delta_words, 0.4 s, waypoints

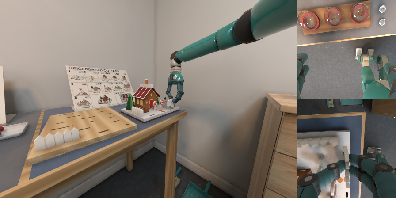R 140 101 542, -8 98 -19, 69 -8 -72, 0, tips 0 -8 145, 12 9 146, -12 9 146. L -416 -126 -57, 0 100 0, 83 0 56, 126, tips 0 75 145, 12 -74 147, -12 -74 147. Base. Head -34 10. Camera 170, 0 18 98, 100 0 0

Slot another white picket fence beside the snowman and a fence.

R down 4 tipaway 0t500526484i500479489m500479489 L right 0 B500500500 E500501
